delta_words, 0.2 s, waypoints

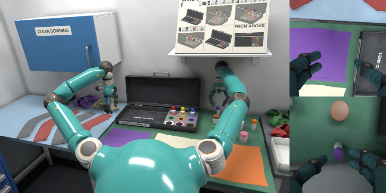R 405 611 1150, 0 100 1, -94 -1 34, 38, tips 0 -28 145, 12 27 147, -12 28 146. L -224 530 1037, 0 100 0, 34 0 94, 59, tips 0 39 145, 12 -38 147, -12 -37 146. Base. Camera 698, -3 42 91, 100 8 0

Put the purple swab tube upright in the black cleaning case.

R down 20 tipaway 0 close 7t500506499i500496499m500496500 L tipaway 0 close 1t500500500i500501500m500500500 B500500500
